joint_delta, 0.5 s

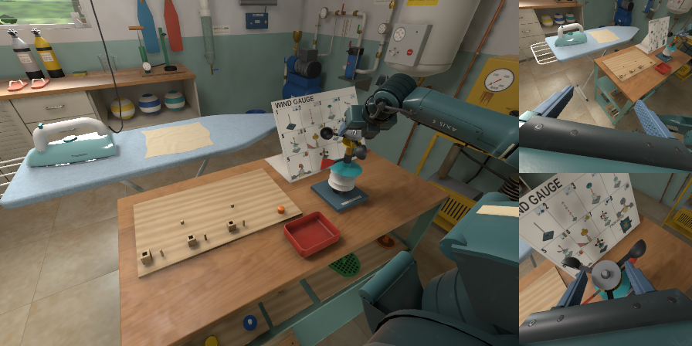R joints 105 97 -98 100 -120 65 45, 443 -629 241, 54 -41 -73, -60 -80 0, 68. L joints -2 70 50 111 -64 90 -30, 370 389 391, 57 -62 -53, -77 -63 -9, 110. Torso joints 389. Base. Head -35 36. Camera 101 -50 533, 67 -46 -58, -57 -82 0

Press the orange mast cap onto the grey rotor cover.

R566541502604506580502498 L500500499500500499500500 B500500500
